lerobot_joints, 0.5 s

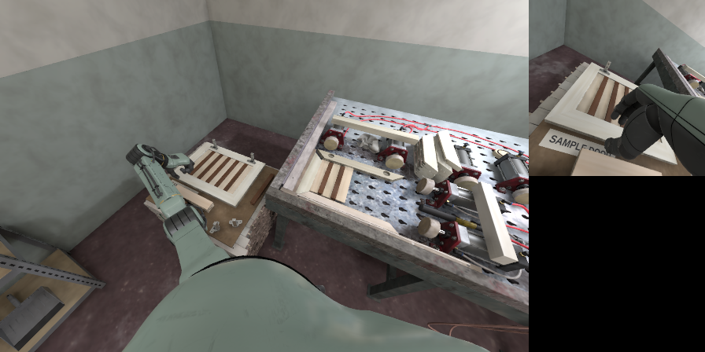R joints -26 49 56 -33 -91 77, 784 232 838, 6 9 -99, 60 -80 -4, 40, tips 19 27 149, 31 85 150, 8 86 150, -14 49 80. Torso joints 544. Base. Head -15 50. Camera 104 -20 1520, 62 -17 -77, -26 -97 0
{"j1.pos": -26.4, "j2.pos": 48.8, "j3.pos": 55.7, "j4.pos": -33.1, "j5.pos": -91.4, "j6.pos": 76.6, "grip.pos": 34, "thumb_x.pos": 19.4, "thumb_y.pos": 26.9, "thumb_z.pos": 148.8, "index_x.pos": 30.8, "index_y.pos": 85.4, "index_z.pos": 150.2, "middle_x.pos": 8.0, "middle_y.pos": 85.7, "middle_z.pos": 150.0, "ring_x.pos": -13.6, "ring_y.pos": 48.6, "ring_z.pos": 80.2, "t1.pos": 544.0, "forward.pos": 0.0, "left.pos": 0.0, "turn_left.pos": 0.0, "pan.pos": -15.0, "tilt.pos": 50.1}

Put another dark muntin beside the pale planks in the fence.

{"j1.pos": -35.0, "j2.pos": 50.0, "j3.pos": 50.0, "j4.pos": -34.6, "j5.pos": -85.5, "j6.pos": 78.9, "grip.pos": 34, "thumb_x.pos": 19.4, "thumb_y.pos": 26.1, "thumb_z.pos": 149.0, "index_x.pos": 30.8, "index_y.pos": 85.3, "index_z.pos": 150.2, "middle_x.pos": 8.0, "middle_y.pos": 85.6, "middle_z.pos": 150.1, "ring_x.pos": -13.6, "ring_y.pos": 48.6, "ring_z.pos": 80.5, "t1.pos": 544.0, "forward.pos": 0.0, "left.pos": 0.0, "turn_left.pos": 0.0, "pan.pos": -15.0, "tilt.pos": 50.1}
